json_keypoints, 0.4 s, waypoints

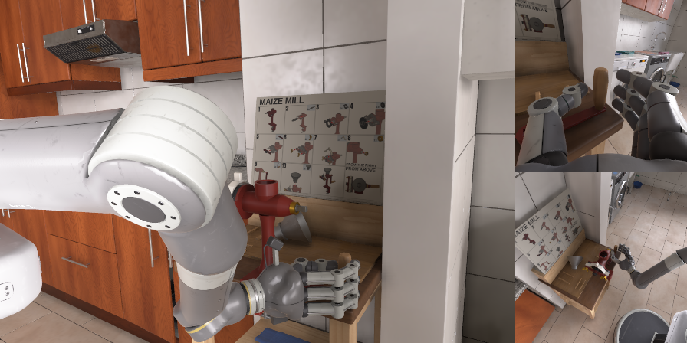R 616 -293 53, 90 -44 0, -44 -90 0, 46, tips 0 -36 176, 30 34 178, 0 33 178, -30 33 178. Base. Camera 10 -628 389, 73 66 -18, 66 -75 -4
{"arm": {"points": [508.4, -240.5, 52.9, 630.7, -263.2, 53.4, 602.1, -322.3, 53.5], "thumb": [0.0, -35.8, 175.8], "index": [30.3, 33.7, 178.3], "middle": [0.0, 33.2, 178.2], "ring": [-30.3, 33.0, 178.2]}, "base": [0.0, 0.0, 0.000]}

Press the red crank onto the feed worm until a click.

{"arm": {"points": [514.5, -242.9, 52.9, 636.7, -266.0, 53.0, 608.5, -324.4, 53.1], "thumb": [0.0, -36.2, 175.9], "index": [30.3, 33.9, 178.3], "middle": [0.0, 33.4, 178.3], "ring": [-30.3, 33.3, 178.3]}}
